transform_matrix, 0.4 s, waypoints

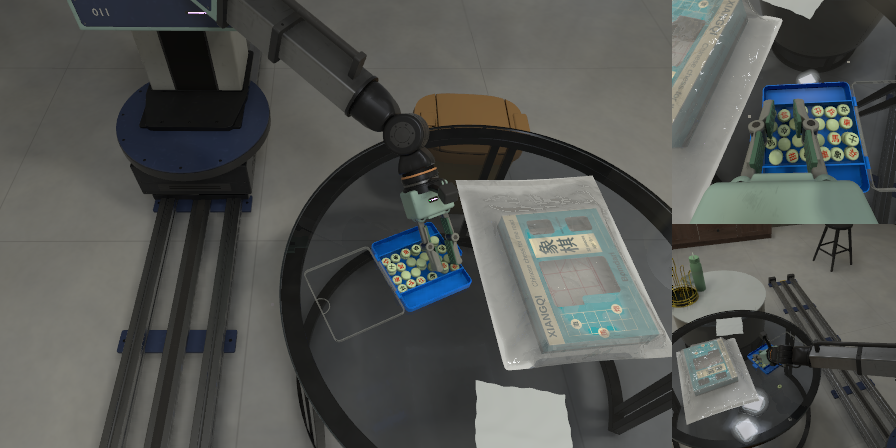R 629 602 35, 71 32 -63, 41 -91 0, 24. Camera 1090 410 788, -58 0 -82, 0 100 0
matrix: 0.580 0.407 0.706 0.629 0.256 -0.913 0.317 0.602 0.773 -0.003 -0.634 0.035; gripper: 0.024

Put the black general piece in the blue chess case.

matrix: 0.559 0.490 0.669 0.581 0.315 -0.872 0.375 0.590 0.767 0.001 -0.641 0.079; gripper: 0.034
